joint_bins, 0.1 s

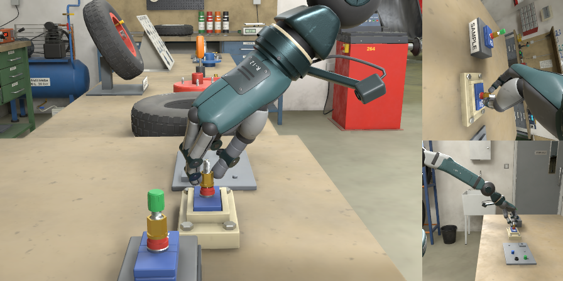R joints 13 14 107 14 -40, 621 -144 66, 14 -43 -89, 95 30 0, 7, tips 15 31 124, 16 62 125, 6 44 66. Torso joints 486. Camera 787 335 240, -32 -91 -26, -94 34 -1

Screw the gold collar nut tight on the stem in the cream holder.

128 128 128 128 128 10 128 131 129 128 127 129 128 129 132 128
